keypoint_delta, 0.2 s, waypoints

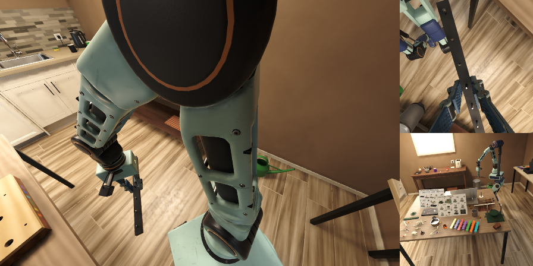R -253 519 216, -1 100 0, -93 -1 -36, 21. Base. Camera 1493, 0 71 70, 100 0 0

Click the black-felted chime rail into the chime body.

R500499499481501493519501508 B513494504
